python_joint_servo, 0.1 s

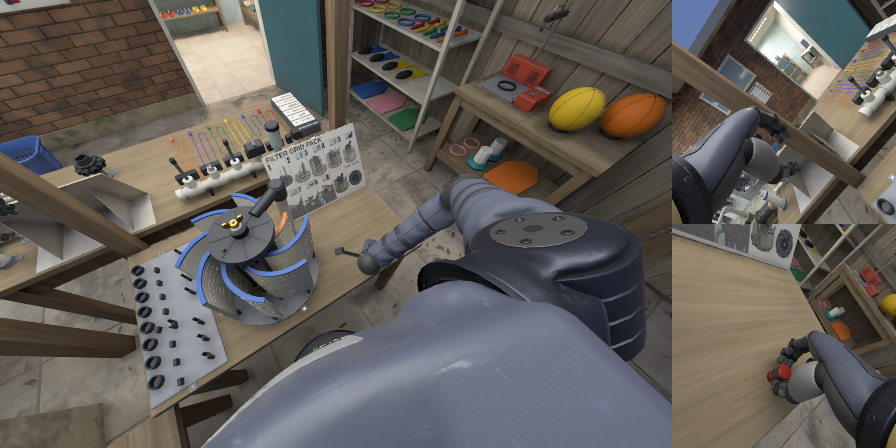R joints 43 44 -116 90 8 -70 147, 358 -320 752, 0 0 -100, 65 -76 0, 27, tips 15 27 125, 23 69 125, 6 68 125, -10 40 66, -21 39 60. L joints 102 60 -129 73 135 0 -43, 710 463 1154, 50 9 -86, -84 29 -46, 34, tips 15 -22 124, 23 -71 125, 6 -71 126, -10 -40 66, -22 -39 60. Torso joints 878. Base. Head -30 58. Camera 109 -35 1575, 46 -27 -85, -51 -86 0
right.servo_j([0.752, 0.762, -2.017, 1.577, 0.132, -1.228, 2.567])
right.gripper.move(0.027)
right.move_thumb(0.015, 0.027, 0.125)
right.move_index(0.023, 0.069, 0.125)
right.move_middle(0.006, 0.068, 0.125)
right.move_ring(-0.010, 0.040, 0.066)
right.move_little(-0.021, 0.039, 0.060)
left.servo_j([1.784, 1.055, -2.252, 1.268, 2.349, 0.005, -0.747])
left.gripper.move(0.034)
left.move_thumb(0.015, -0.022, 0.124)
left.move_index(0.023, -0.071, 0.125)
left.move_middle(0.006, -0.071, 0.126)
left.move_ring(-0.010, -0.040, 0.066)
left.move_little(-0.022, -0.039, 0.060)
torso.move(0.878)
base.move(0.000, 0.000, 0.000)
head.move(-0.531, 1.014)

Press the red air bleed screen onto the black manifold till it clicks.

right.servo_j([0.746, 0.756, -2.015, 1.563, 0.130, -1.221, 2.569])
right.gripper.move(0.018)
right.move_thumb(0.015, 0.032, 0.125)
right.move_index(0.024, 0.065, 0.125)
right.move_middle(0.006, 0.063, 0.125)
right.move_ring(-0.010, 0.040, 0.067)
left.servo_j([1.784, 1.055, -2.253, 1.268, 2.349, 0.005, -0.746])
left.move_middle(0.006, -0.071, 0.125)
left.move_little(-0.021, -0.039, 0.059)
